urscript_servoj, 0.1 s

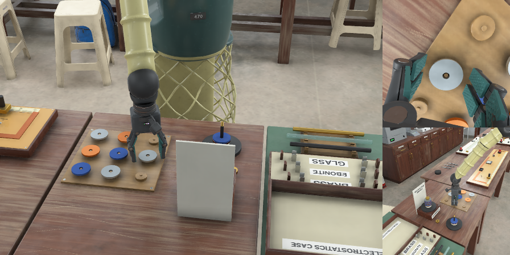R joints 132 5 0 98 -6 -34 1, 779 -272 37, 0 0 -100, 0 -100 0, 72. Torso joints 630. Base. Camera 1991 -374 935, -82 16 -56, 19 98 0
servoj([2.3022, 0.0958, -0.0056, 1.7093, -0.1107, -0.5883, 0.0165])
rq_move(91)
set_torso([0.630])
set_base([0.000, 0.000, 0.0000])

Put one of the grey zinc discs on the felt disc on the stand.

rq_move(153)
set_base([0.000, 0.000, -0.0002])
